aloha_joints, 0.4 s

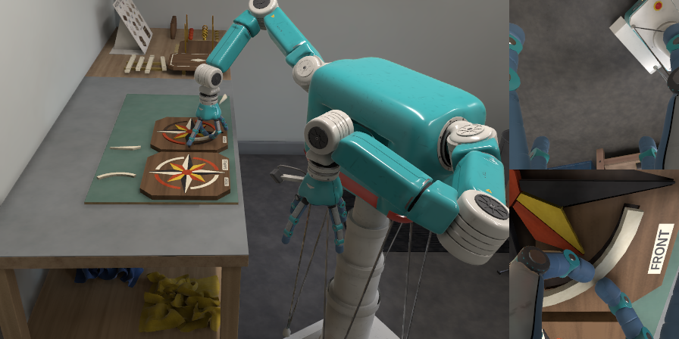R joints 40 119 -72 124 98 -51 -91, 250 -534 40, 0 0 -100, -28 96 0, 6, tips 0 -9 112, 85 0 116, 0 11 112, -89 0 115. L joints 77 57 -50 114 -82 106 -16, 405 206 199, 0 0 -100, 0 -100 0, 126, tips 0 73 123, 73 0 123, 0 -73 123, -73 0 123. Torso joints 447. Base. Camera 972 802 793, -49 -71 -50, -84 54 5
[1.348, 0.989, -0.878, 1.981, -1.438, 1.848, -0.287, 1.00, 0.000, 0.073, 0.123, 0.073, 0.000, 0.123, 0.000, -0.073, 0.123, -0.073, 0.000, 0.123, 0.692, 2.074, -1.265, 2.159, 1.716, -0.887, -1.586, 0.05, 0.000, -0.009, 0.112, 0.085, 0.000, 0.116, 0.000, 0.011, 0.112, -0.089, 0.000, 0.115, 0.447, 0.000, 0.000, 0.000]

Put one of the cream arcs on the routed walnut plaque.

[1.347, 0.989, -0.878, 1.982, -1.438, 1.848, -0.287, 1.00, 0.000, 0.073, 0.123, 0.073, 0.000, 0.123, 0.000, -0.073, 0.123, -0.073, 0.000, 0.123, 0.682, 2.059, -1.278, 2.149, 1.721, -0.863, -1.589, 0.00, 0.000, -0.006, 0.109, 0.085, 0.000, 0.117, 0.000, 0.007, 0.109, -0.090, 0.000, 0.114, 0.447, 0.000, 0.000, 0.000]
